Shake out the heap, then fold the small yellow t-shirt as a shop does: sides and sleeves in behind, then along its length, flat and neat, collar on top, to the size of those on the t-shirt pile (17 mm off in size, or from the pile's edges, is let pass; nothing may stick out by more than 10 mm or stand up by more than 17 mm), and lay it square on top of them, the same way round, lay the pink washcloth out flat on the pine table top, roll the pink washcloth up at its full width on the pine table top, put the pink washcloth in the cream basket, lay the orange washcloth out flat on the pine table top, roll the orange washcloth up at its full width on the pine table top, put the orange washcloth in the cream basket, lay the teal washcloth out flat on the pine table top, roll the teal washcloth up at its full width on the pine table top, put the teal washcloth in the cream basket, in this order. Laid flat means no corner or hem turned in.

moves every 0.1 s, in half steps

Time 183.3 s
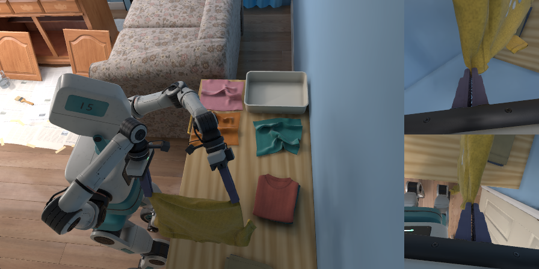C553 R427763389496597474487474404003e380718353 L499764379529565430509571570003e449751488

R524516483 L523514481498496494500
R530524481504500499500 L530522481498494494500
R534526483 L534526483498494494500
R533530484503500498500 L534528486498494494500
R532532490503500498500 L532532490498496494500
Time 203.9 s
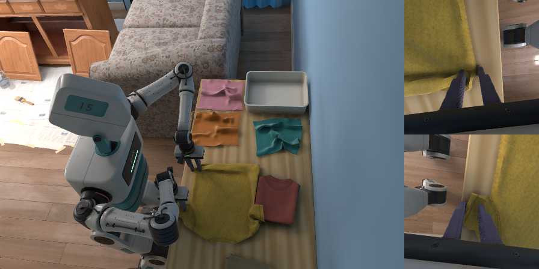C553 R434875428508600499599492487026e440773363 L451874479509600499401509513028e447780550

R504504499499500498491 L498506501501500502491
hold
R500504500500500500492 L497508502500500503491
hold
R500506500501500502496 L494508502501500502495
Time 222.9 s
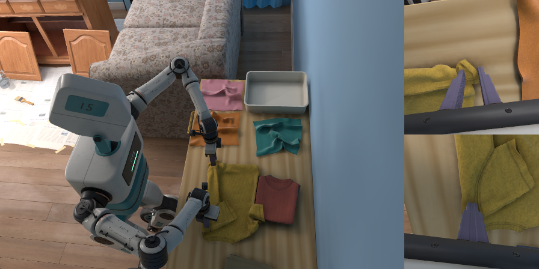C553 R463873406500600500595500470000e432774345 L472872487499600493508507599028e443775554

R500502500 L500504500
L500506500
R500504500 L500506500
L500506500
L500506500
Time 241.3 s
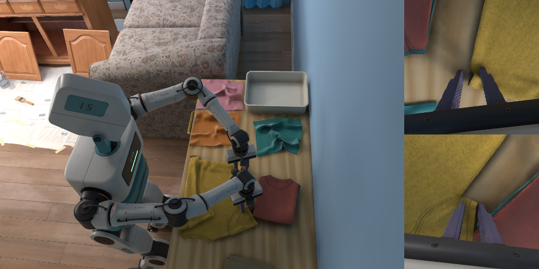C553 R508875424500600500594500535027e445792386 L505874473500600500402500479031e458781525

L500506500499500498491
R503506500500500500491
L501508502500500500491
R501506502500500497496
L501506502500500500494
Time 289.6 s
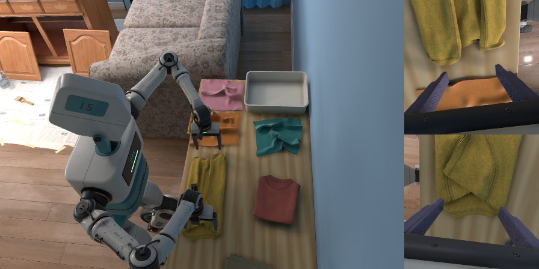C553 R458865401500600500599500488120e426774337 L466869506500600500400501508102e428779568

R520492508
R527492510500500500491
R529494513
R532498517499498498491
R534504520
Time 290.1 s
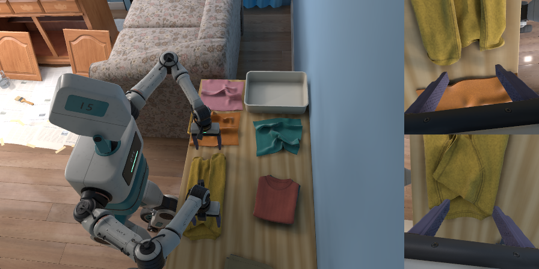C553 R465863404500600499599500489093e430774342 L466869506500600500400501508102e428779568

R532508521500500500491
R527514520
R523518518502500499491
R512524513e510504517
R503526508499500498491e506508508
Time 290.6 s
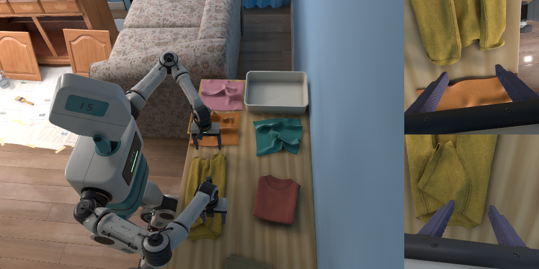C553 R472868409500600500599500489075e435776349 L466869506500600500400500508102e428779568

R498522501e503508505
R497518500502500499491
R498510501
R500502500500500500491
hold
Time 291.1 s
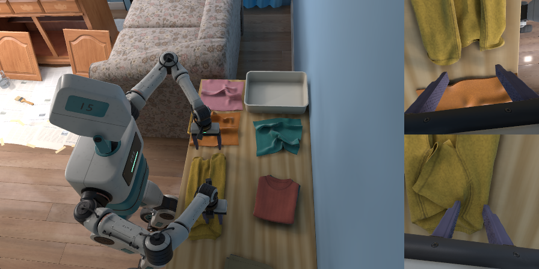C553 R472871410500600500599500489048e435778349 L466869506500600500400501508102e428779568

R500500500500500500491
hold
R497500500500500500491
R491500501
R484500502500500500491
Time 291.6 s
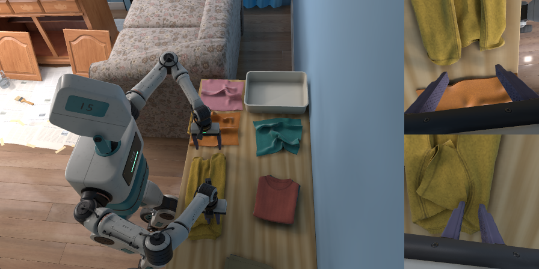C553 R471871410500600500599500489030e435778349 L466869506500600500400500508102e428779568

R475500503
R469500508500500500491
R465500510
R461500511501502502496
R462500512
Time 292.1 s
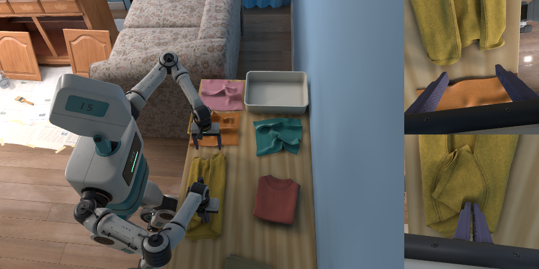C553 R462871412500600500599500488005e434777347 L466869506500600500400500508102e428779568

R462500515
R461500518
R462500522
R466500524
R467498523
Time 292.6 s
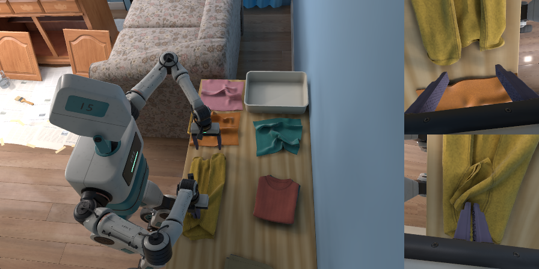C553 R452871417500600500599500488005e435776349 L466869506500600500400500508102e428779568

R469490522
R473482521500498500500
R483474522500496500500
R492468520500494500500
R498468521500488500500
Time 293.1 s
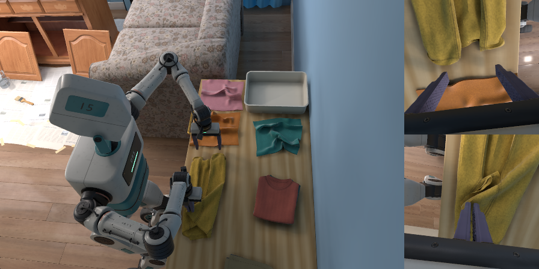C553 R446866423500600500600500491005e436773353 L466869506500600500400500508102e428779568

R502468523500482500500e505480521
R503468522500480500500e504480519
R503468525501480502500e504484519
R503470525501482502500
R503468525500482500500
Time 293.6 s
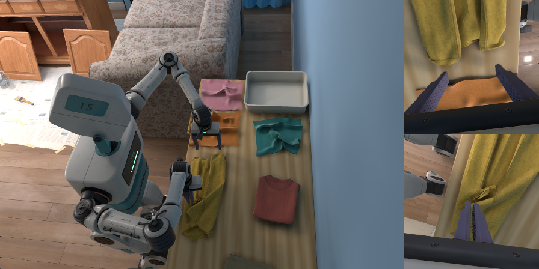C553 R447857430500600500600500508005e437769358 L466869506500600500400500508102e428779568

R505470524500482500500
R503474522500484500500
R502480516500490500500
R501486512500494500500
R500494507500496500500
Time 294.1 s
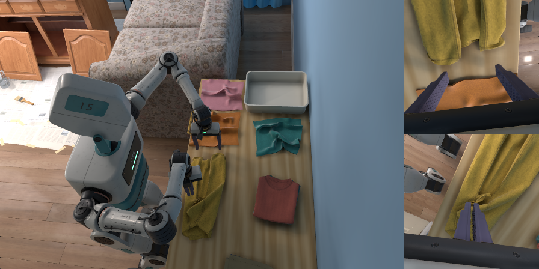C553 R448850435500600500598500521005e438766362 L466869506500600500400500508102e428779568

R501498502
hold
hold
R505498489500506500540
R509496479500510500540
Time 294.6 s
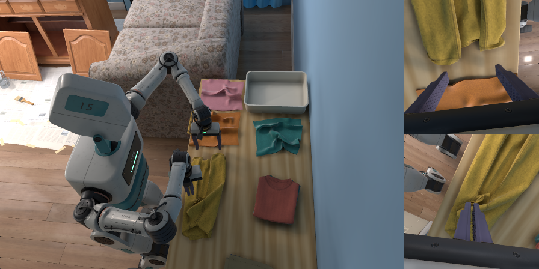C553 R448850434500600500598500520005e438766361 L466869506500600500400500508102e428779568

R514492468500514500540
R519490457500520500540
R523488449500524500540
R525488445500526500540
R523488447500524500540
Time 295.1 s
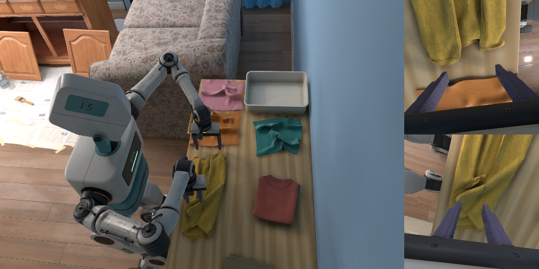C553 R453847422500600500600500500045e433765351 L466869506500600499400501508102e428779568

R521490453500522500540
R516492464498516501540
R511494475497512500540
R508496487499506498540
R502498496500502500500
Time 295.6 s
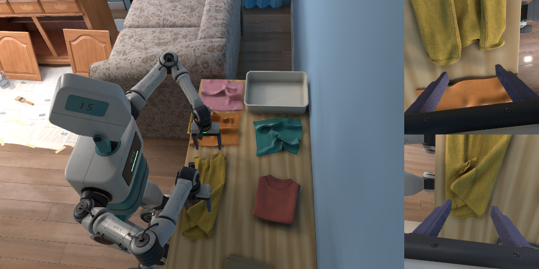C553 R457845413500600500599500487089e429765345 L466869506500600499400500508102e428779568

hold
hold
hold
hold
R496506505500504500491
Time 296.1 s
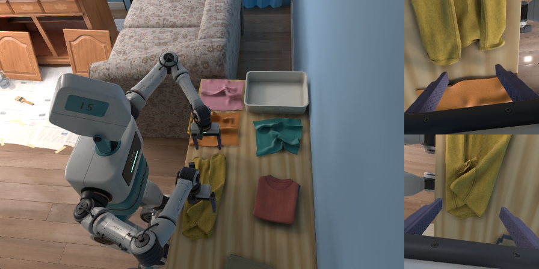C553 R457845413500600500599500486125e429765345 L466869506500600500400500508102e428779568

R488512511500506500500
R482518516499510498500
R478522521499514498491e509496516
R477528523502516499500e510496520
R477532523502518499491e511504519
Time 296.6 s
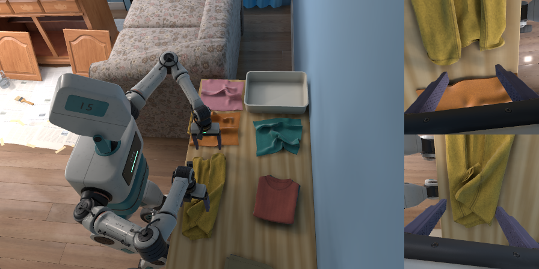C553 R452851419501600500597499474099e431765348 L466869506500600500400500508102e428779568

R481536518499518498500
R485538513499518498491
R490540510500516500500
R496540505502512499491
R500542500502508499500
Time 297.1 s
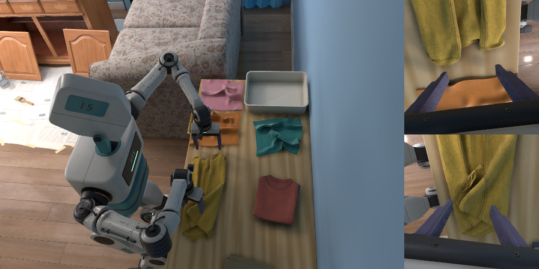C553 R449862421502600499592498460080e435769352 L466869506500600500400501508102e428779568

R500544500500502500492
R506538498500500500500
R511528495 L500500500
R511518495
R505514497
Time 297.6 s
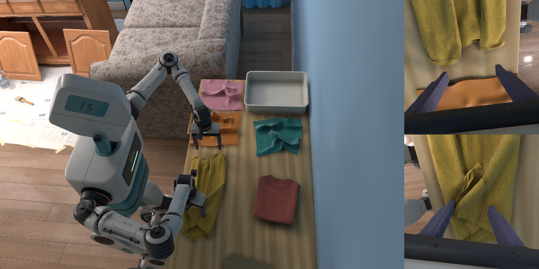C553 R451870421502600499592498460072e436774353 L466869506500600500400501508102e428779568

R503508498
hold
R501500502
hold
R500500500
hold
R500502500
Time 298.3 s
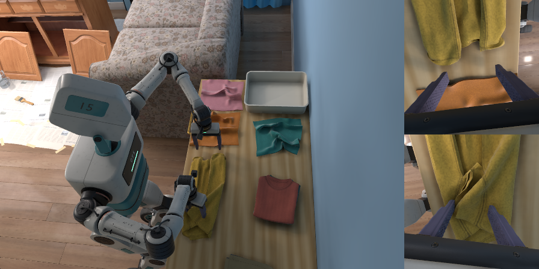C553 R451871421502600499592498460072e437775353 L466869506500600500400500508102e428779568

R500504500
hold
hold
R500502500
hold
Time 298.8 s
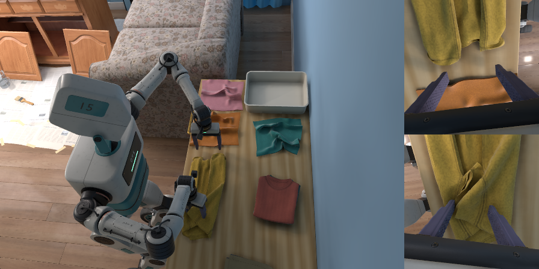C553 R451872421502600499592498460072e437775353 L466869506500600500400500508102e428779568

R500504500
hold
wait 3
R500502500
R500504500
hold
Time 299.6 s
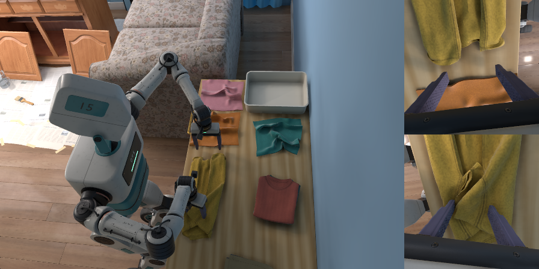C553 R451872421502600499592498460072e437776353 L466869506500600500400501508102e428779568

hold
hold
R502500499500500500526
R508500497
R511500495
R513500493
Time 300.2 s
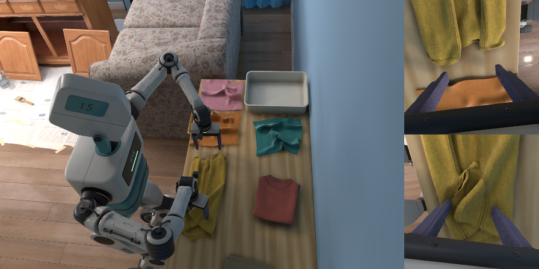C553 R453873420502600499592498460097e437776353 L466869506500600500400500508102e428779568

R512500496501500502500
hold
hold
R500500500
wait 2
R503500498500500500530
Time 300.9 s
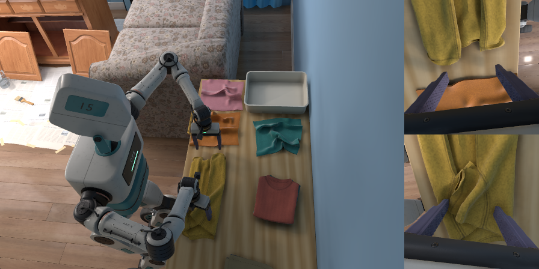C553 R454873419501600500592499460098e436776352 L466869506500600500400501508102e428779568

R509500496
R514502495500500503500
R514502495501500504500
R511500495502500503500
hold
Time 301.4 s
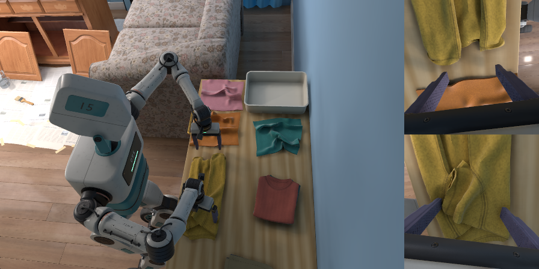C553 R457873418499600501592502460128e436777351 L466869506500600500400500508102e428779568

R502500499
hold
hold
R500490500
R500480500
R500474500
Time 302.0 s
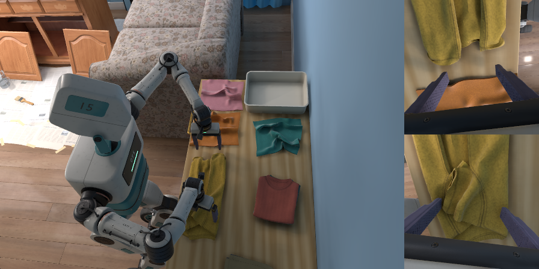C553 R457870418499600501592502460128e436776351 L466869506500600500400500508102e428779568

R500474500
R500476500
R499478498
R500486500
hold
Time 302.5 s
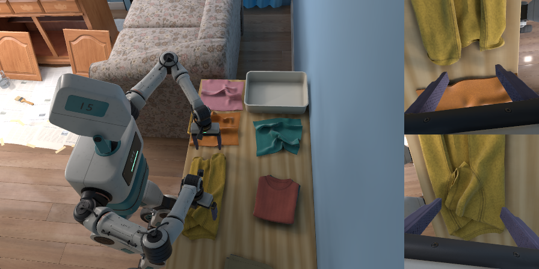C553 R457865418499600501592502460128e435773350 L466869506500600500400501508102e428779568

hold
hold
R494500502500500500491
R490500503
R485498503
R483500504498500501491
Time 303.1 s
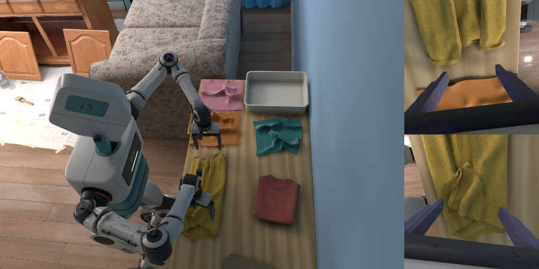C553 R455864418499600501592502460119e435773350 L466869506500600500400500508102e428779568

R488510504
R492520503500500500491
R498526501
R503526498500500500491
R503524498
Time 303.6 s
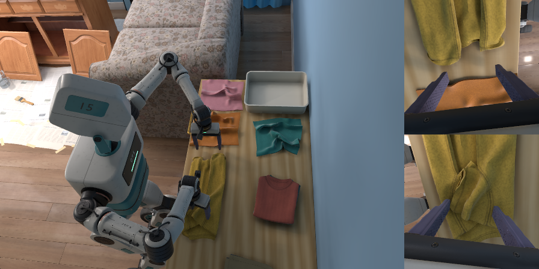C553 R454870419498600500592502460092e436776351 L466869506500600500400500508102e428779568

R502520499500500500491
R502516499
R502512499500500500496
R500506500
hold
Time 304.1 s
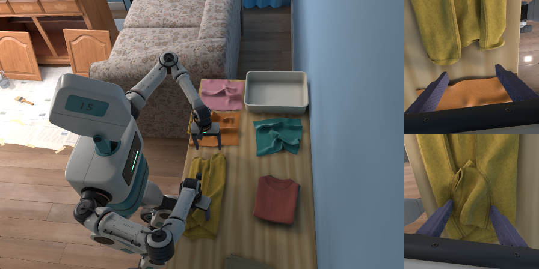C553 R454873419498600500592502460079e436778351 L466869506500600500400501508102e428779568

hold
R500504500
hold
R500506500500500500504
hold
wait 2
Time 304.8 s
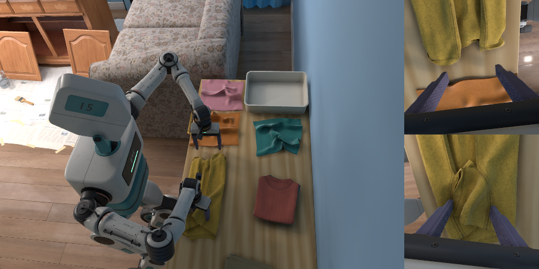C553 R454874419499600500592501460079e436778351 L466869506501600500400501508102e428779568

R498506501501500502504
R500506500501500502496
hold
hold
hold
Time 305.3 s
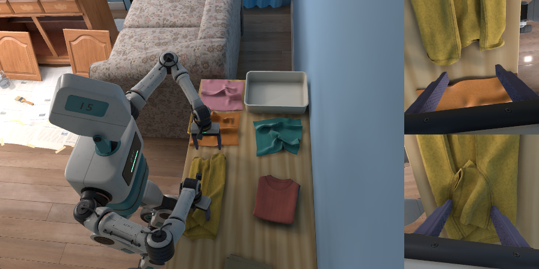C553 R454874419498600501592502460080e436778351 L466869506501600500400501508102e428779568

hold
R497506500
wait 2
R502506499500500503518
R505506497
R508506494
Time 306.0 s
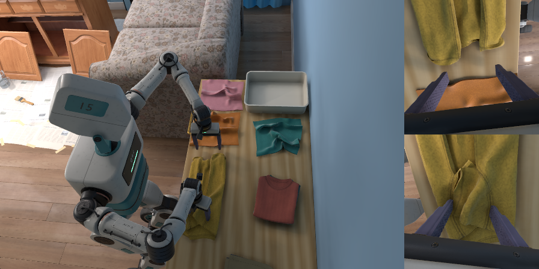C553 R455874419498600500592502460091e436778351 L466869506501600500400501508102e428779568

R511506495501500502500
hold
hold
R500506497
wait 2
R505506497500500503518
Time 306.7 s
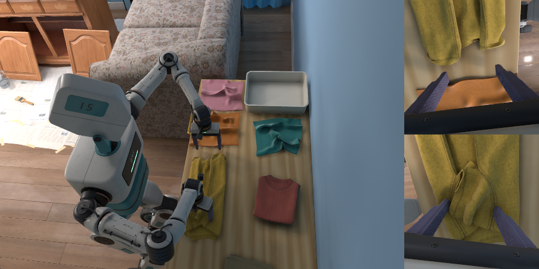C553 R456874418498600501592502460096e436779351 L466869506501600500400501508102e428779568

R508506494
R510506493
R510506493
R507506495
R503506498502500503500
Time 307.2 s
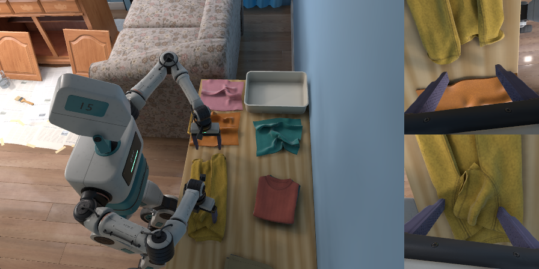C553 R458873417498600501592502460114e436779351 L466869506501600500400501508102e428779568

hold
hold
hold
R499500498
R499492498
R500482500
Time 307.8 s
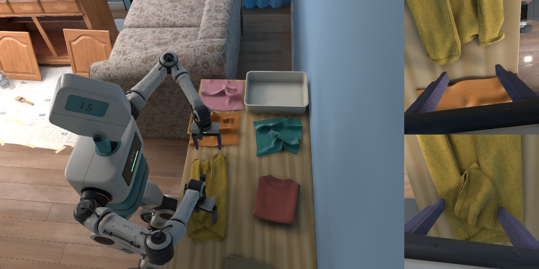C553 R458873417497600501592503460114e436779350 L466869506500600500400501508102e428779568

R500472500e496480498
R500466500
R500468500
R500476500
R502482499
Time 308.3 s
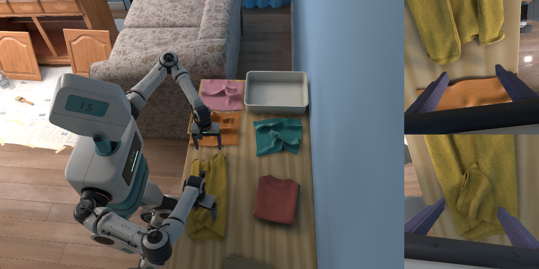C553 R458865417496600502592504460114e435774349 L466869506500600500400501508102e428779568

hold
R500498500
hold
hold
R494500502499504498491
R488498504497506495500
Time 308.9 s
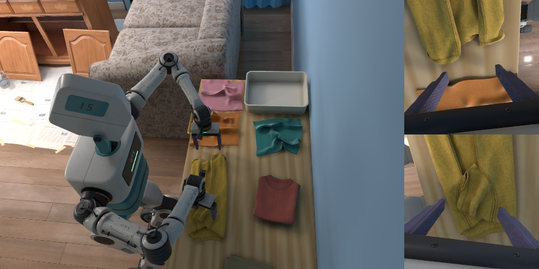C553 R458864417497600501591504459114e434773349 L466869506500600500400500508102e428779568

R482496506495508493500
R479498505496510491500
R479498505495512489500
R480498507492514489491
R485498503492514489500
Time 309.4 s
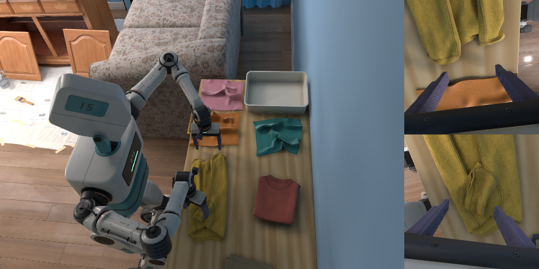C553 R452863419506600496586493450096e435769352 L466869506500600500400500508102e428779568

R491500501493512487491
R497508500497508492500
R500514500498504497491
R500522500
R500528500500500500491
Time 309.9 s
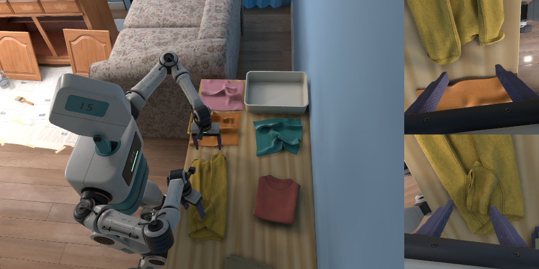C553 R451866419512599491582485445078e437769356 L466869506500600500400500508102e428779568

R505528497
R507524495501500502491
R505520497e502506503
R503518498500500500491
R500514500
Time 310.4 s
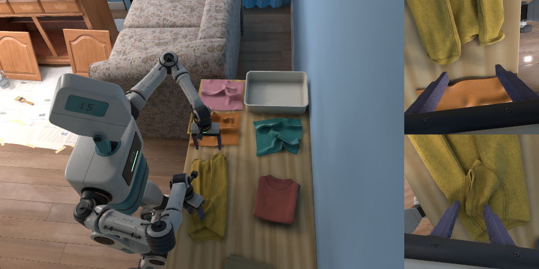C553 R452872418511599492582486445052e438772356 L466869506500600500400501508102e428779568

R500512500500500500491
hold
R502504499500500500491
hold
R499504498499500498491
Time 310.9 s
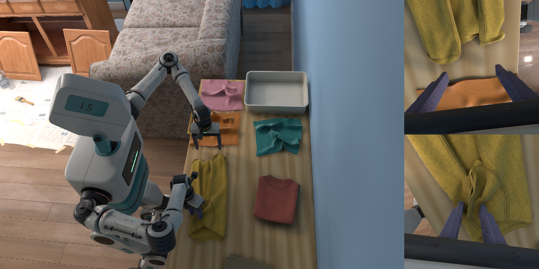C553 R452873418511599492582487445034e438773356 L466869506500600500400501508102e428779568

hold
R499502498500500500491
hold
R500502500498500501492
hold
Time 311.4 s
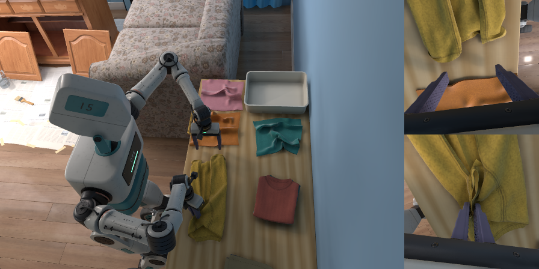C553 R452873418511599492582486445010e438773357 L466869506500600500400501508102e428779568

R500504500500500500496
hold
hold
hold
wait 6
R499504498503498505540
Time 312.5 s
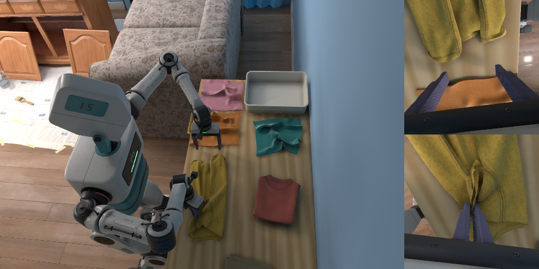C553 R452873418511599492582486445008e438773357 L466869506500600500400501508102e428779568

R499504498506498508540
R500506500507500510540
R500506500507500510540
hold
R498502501502500503500
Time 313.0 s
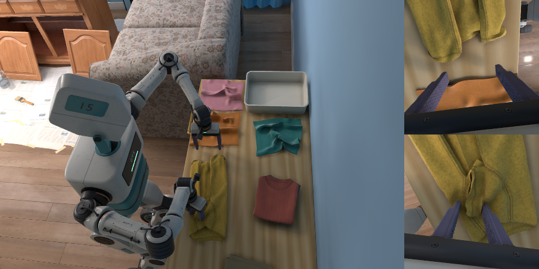C553 R452873418505600497583494445047e437775353 L466869506500600500400501508102e428779568

hold
hold
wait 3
R499494498498500501500
R499482498
R502468499
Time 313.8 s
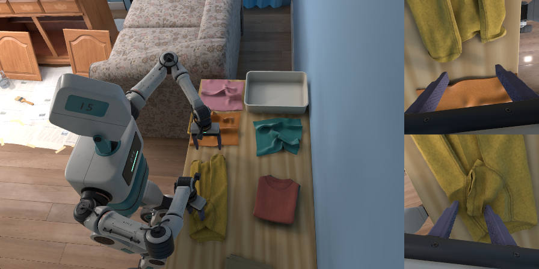C553 R452872418504600497583495445056e436774353 L466869506500600500400500508102e428779568

R503458500500498500500
R501452502501492502500
R503448505501484502500
R509446506501478504500
R516448506501478504500
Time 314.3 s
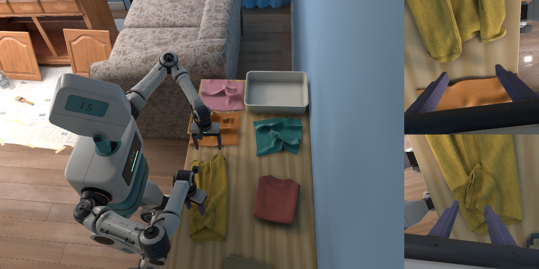C553 R453858419503600498589497454056e434768351 L466869506500600500400501508102e428779568

R520454508501478504500
R520458508501480504500
R516468508502484503500
R512478506501490502500
R508490501
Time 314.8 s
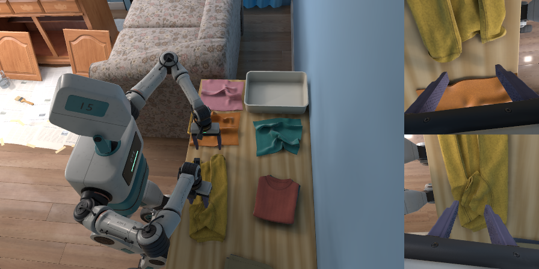C553 R458848421500600500595500469056e434766352 L466869506500600500400501508102e428779568

R503498500500498500500
hold
R500500500
R500500503500500500486 L500500500500500500460
R499500506500494500500 L500494500500500500460
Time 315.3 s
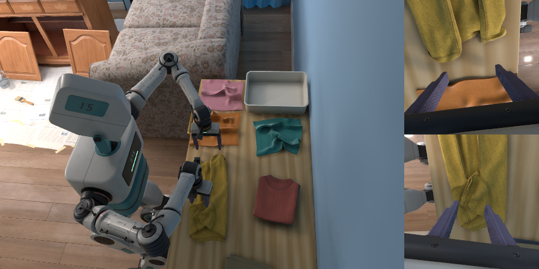C553 R458848421500600500596500471056e434765352 L466869506500600500400500508102e428779568

R495500511500488500500e503492510 L502486499500500500460
R493498517500480500500 L502476499
R492498523500474500500 L503472500500500500460
R491498526500470500500 L503470500500500500474
R493500527499466498500 L504472499500498500500
